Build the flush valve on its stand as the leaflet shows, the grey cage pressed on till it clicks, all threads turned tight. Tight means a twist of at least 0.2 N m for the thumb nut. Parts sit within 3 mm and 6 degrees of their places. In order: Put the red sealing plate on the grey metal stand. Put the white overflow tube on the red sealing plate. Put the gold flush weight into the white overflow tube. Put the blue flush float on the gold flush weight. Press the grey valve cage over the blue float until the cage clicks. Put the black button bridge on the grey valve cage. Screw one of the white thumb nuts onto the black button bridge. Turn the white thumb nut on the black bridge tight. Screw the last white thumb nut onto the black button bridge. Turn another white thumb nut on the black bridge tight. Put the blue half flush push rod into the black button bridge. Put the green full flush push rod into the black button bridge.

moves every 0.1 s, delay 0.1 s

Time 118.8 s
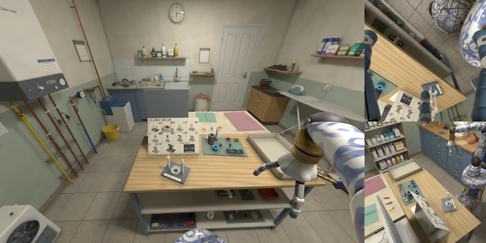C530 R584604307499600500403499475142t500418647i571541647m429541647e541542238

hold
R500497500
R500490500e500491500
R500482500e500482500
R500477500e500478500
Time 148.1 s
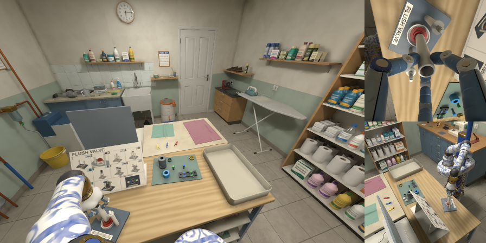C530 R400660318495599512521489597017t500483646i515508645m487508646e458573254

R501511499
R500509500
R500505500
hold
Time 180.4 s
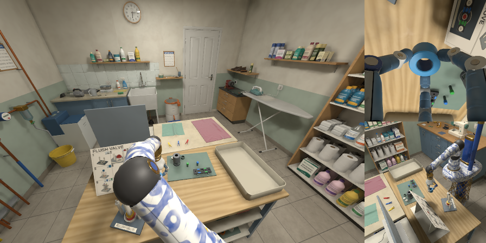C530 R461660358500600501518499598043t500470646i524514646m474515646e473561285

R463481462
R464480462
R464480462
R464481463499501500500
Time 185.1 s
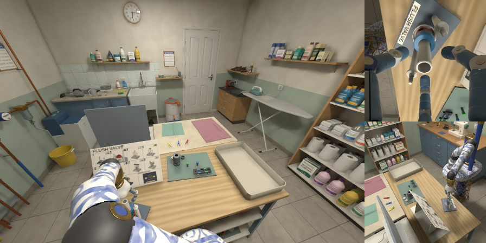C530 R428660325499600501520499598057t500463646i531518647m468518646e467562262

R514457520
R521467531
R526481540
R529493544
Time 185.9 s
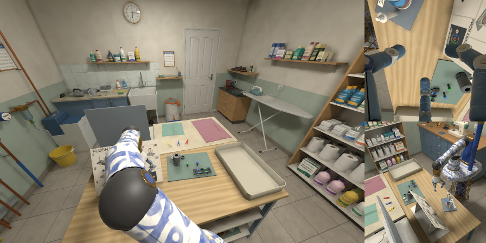C530 R446641352500600500520500598068t500458646i536521647m464521646e473559278

R531504546
R530503546
R529503545
R530503545
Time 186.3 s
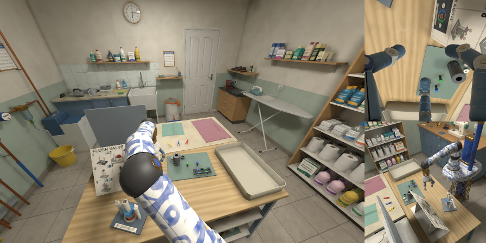C530 R459642372500600500520500598068t500458646i536521647m464521646e474564293

R531503545
R531504546
R530506545501501500500
R529509544
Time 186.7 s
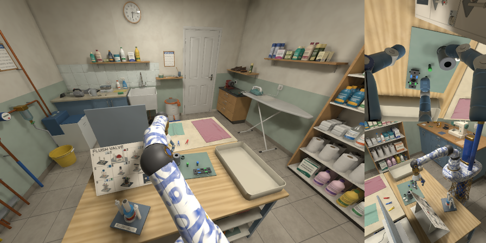C530 R472644391500600499520500598068t500458646i536521647m464521646e480572311

R528517542
R525527538
R519538529
R513544520e507532519
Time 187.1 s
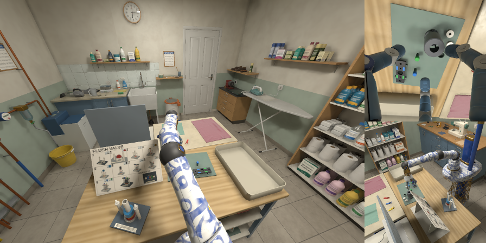C530 R484651409501600499521501598068t500458646i536521647m464521646e490586328

R507542512
R502536506
R500520501
hold
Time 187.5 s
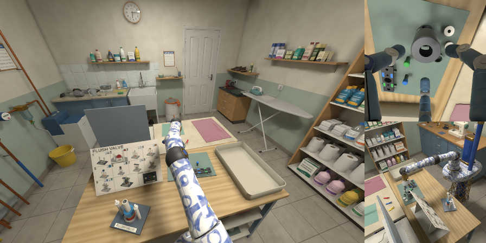C530 R488669415500600499521500598068t500458646i536521647m464521646e492598334

R500500500
hold
R499501500
R498507500
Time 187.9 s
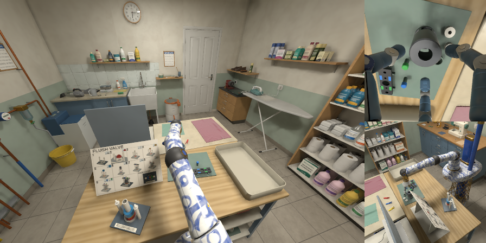C530 R488671415500600500521500598068t500458646i536521647m464521646e492598334

R497514500
R498518500
R499517500
R500510500
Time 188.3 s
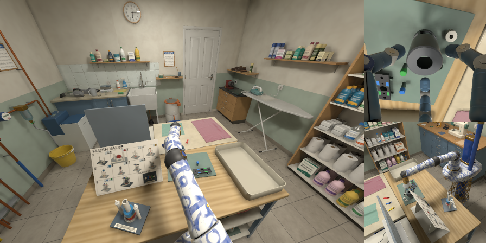C530 R487677415500600500521500598068t500458646i536521647m464521646e491600335

hold
R500500500
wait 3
Rt500504500i496497500m504498500
hold
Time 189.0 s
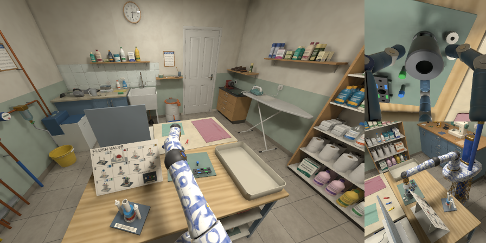C530 R487678415500600500521500598068t500458646i536521647m464521646e491601335

Rt500504500i496497500m504498500
Rt500504500i495498500m504498500
Rt500504500i495498500m504498500
Rt500504500i495498500m504498500
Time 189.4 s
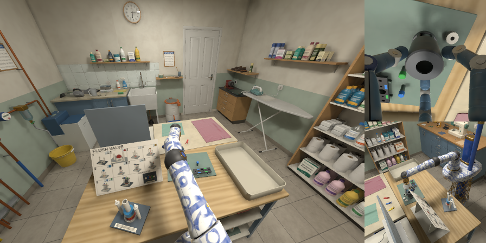C530 R487678415500600500521500598056t500464646i531518647m468518646e491601335

Rt500500501i499499500m500499500
Rt500514496i483490493m517490494
Rt500528488i467481481m534481482
Rt500537481i457475469m543475470
R500498500i459476471
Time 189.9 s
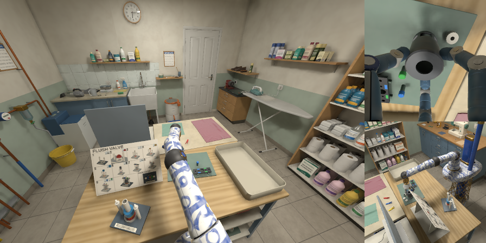C530 R487678415500600500521500598051t500466646i528516646m470517646e491601335

R500494500i459476471
R500483499t500534483
R500469499m542474471
R499457496
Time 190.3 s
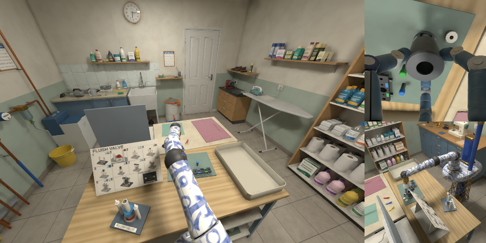C530 R487675415500600500521500598050t500467646i527516646m471518646e491600334

R496451492
R490450485
R485455476
R480464468e479468470
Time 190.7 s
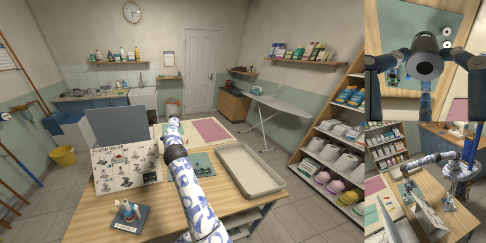C530 R485656412500600501521499598050t500467646i527516646m471518646e491589330

R476472462
R473480458
R472486455
R471490455
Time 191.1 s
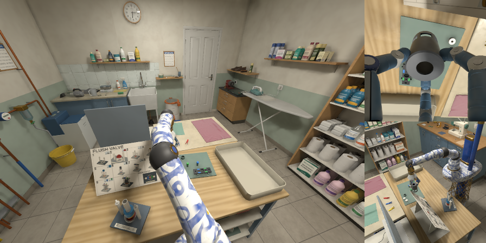C530 R475643397500600501521499598050t500467646i527516646m471518646e482575315

R471491455
R470491455e488483461
R471491455e490486463
R471491455
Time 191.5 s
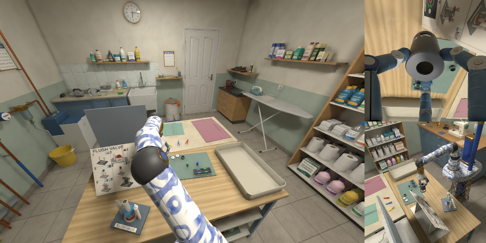C530 R463639378500600501521499598050t500467646i527516646m471518646e476565297

R471491455
R471491455
R471491455
R471491455m541473471
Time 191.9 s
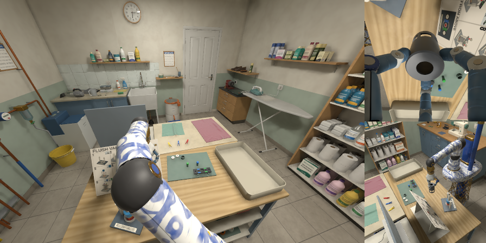C530 R450635358500600501521499598050t500467646i527516646m471518646e475558281

R472491456e500494471
R471491456
R471492455
R475503460
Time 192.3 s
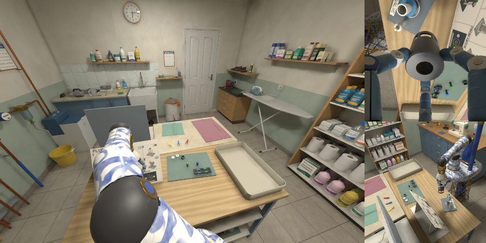C530 R437631339500600501521499598050t500467646i527516646m470517646e476555268

R480522468
R486539480
R494548491e483513497
R499546498e483514501
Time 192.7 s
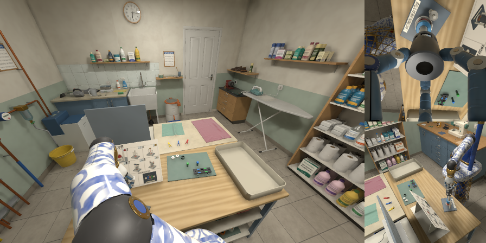C530 R428639325500600501521499598050t500467646i527516646m470517646e474556261

R500540500e486512503
R500527501e491508503
R501513500e496504502
R501502500e500501500
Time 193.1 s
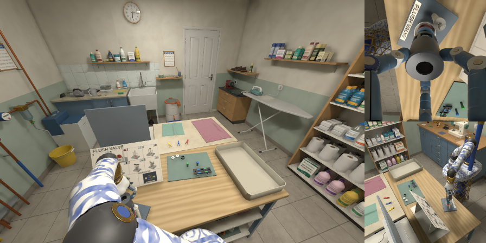C530 R428657325500600500521499598050t500467646i527516646m470517646e468561261

hold
hold
R499501499
R498504499499500499500
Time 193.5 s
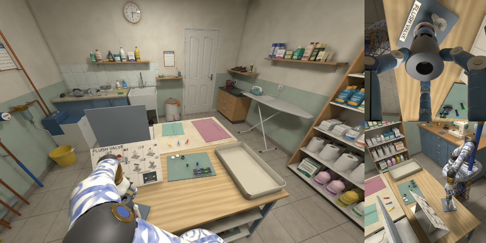C530 R428657325500600501521499598050t500467646i527516646m470517646e468561261

R498507499
R499509500500500500500
R500510500
R500511500
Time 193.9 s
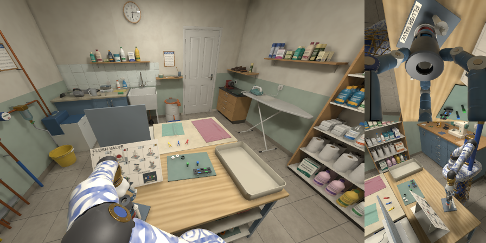C530 R427660324501600500521500598050t500467646i527516646m470517646e466563262

R500513500
R500516500
R501520500
R500522500
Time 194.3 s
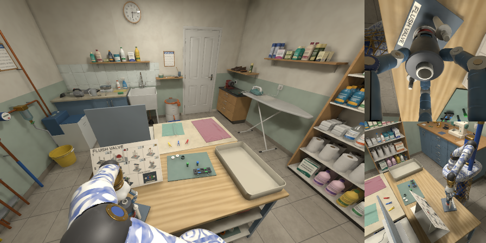C530 R427666324501600500521500598050t500467646i527516646m470517646e464565263

R500520500
R500515500
R501508500
hold
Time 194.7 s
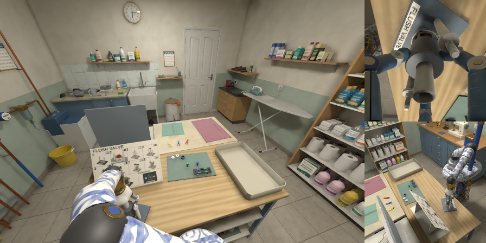C530 R427674325501600500521500598050t500467646i527516646m470517646e461568264

hold
R500505500
R500510500
R500514500i460476473
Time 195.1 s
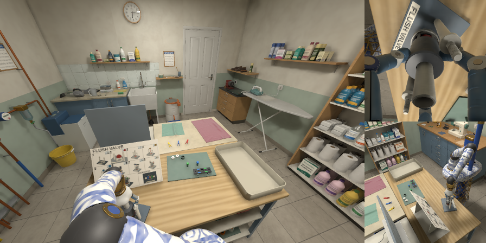C530 R427675325501600500521499598050t500467645i527516645m470517646e461569265

R500517500i460476472m542476472e493509501
R500516499e493509500
R500515499
R500510500
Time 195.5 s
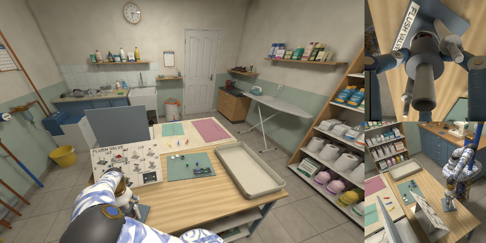C530 R427676325500600501521499598050t500467645i526516645m470518645e460570265

R500504500
R500499500
R500496499
R501496499
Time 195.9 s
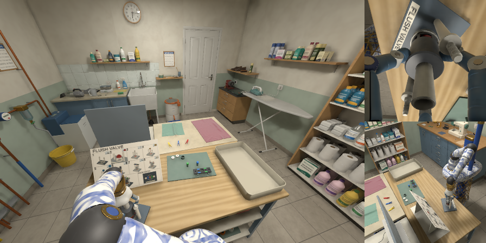C530 R427675325501600500521499598050t500467645i526516645m470517645e461569264

hold
hold
Rt500525490i463478477m538477478
Rt500512498i480488493m521487493
Rt500487506i510505506m492504506
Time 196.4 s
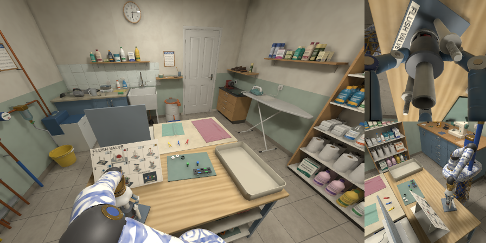C530 R428675325501600501521499598050t500466645i527516646m470517645e461569264

R500497499t500462504i532518504m471517504
Rt500457501i538522501m465521501
Rt500468496i531518497m471517497
Rt500485495i518510495m482510495
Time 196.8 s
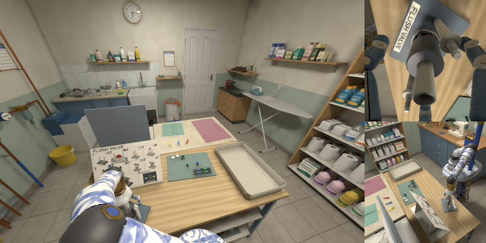C530 R428674325501600500521499598123t500427650i558534651m442534650e461569264

hold
Rt500497499
Rt500501500i500500499m500500499
R500491500t500514500i495497500m506497500
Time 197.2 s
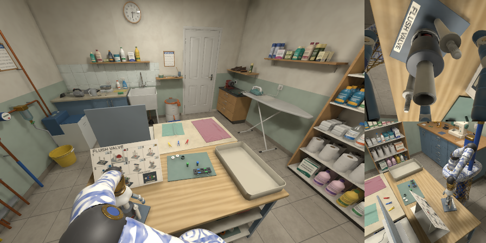C530 R428674325501600500521500598142t500418646i570540647m430540646e461569264

R500480500i490494500m511494500
R501468501t500511500i490494500m511494500
R502460501t500506500i490495500m510494500
R511464506500496500500t500504500i490495500m510494500e515485498
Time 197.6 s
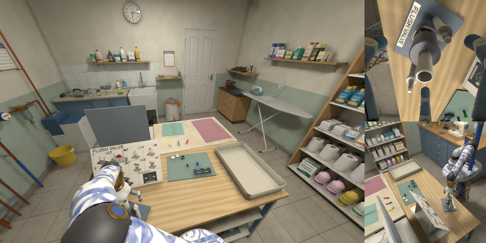C530 R428664325500600500521500598120t500433647i559534647m442534647e464565263

R524473515500492499500t500504500i490495500m510494500
R536487523500487499500t500505500i490494500m510494500
R543501527500482499500t500507500i490494500m510494500
R545509528500479499500t500508500i490494500m510494499
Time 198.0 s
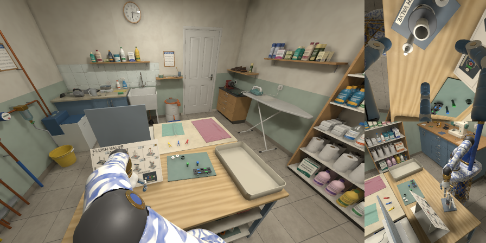C530 R439655332501600500506500600097t500439647i547528647m454527647e472558265

R546511528500478498500t500509500i490494497m510494495
R546511529500479498500t500509500i490494492m510494492e509497524
R546511529500479499500t500509500i496497497m505497495e509499525
R546511529500478499500t500509498i496498495m503499497e511499526
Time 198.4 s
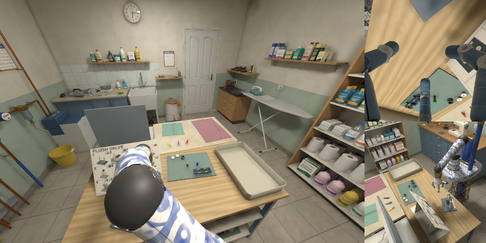C530 R459660344502600500474500597069t500450647i534520642m467519641e477555275

R547510529500478499500t500511493e512500527
R547510528500479499500t500506498i493496497m506496497
R547510528500479498500t500498501i500500499m500500499
R546510528500478498500t500502497
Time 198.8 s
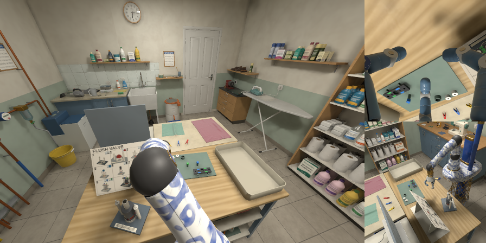C530 R480665356503600500445502583057t500460643i530518639m470517638e483555288

R546510529500478499500t500509496i494496498m506497498
R546511529499479499500t500502498i501500500m499501501
R547511529499479499500t500500498i502501500m498501501
R546510528500479499500t500498498e517510529
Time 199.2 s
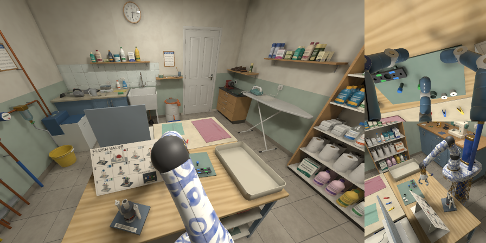C530 R499670368505600500421504561053t500464641i529517638m471517638e490557301

R547510528500478499500
R546510528500478499500
R547510529500479499500
R547510529500479498500
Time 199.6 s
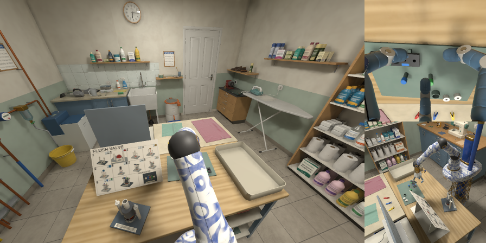C530 R520674380506600500406506533058t500463639i532518638m469518639e499562314

R547511528500478498500
R544514527500479499500e526521525
R543519526499479499500
R531526519500484499500
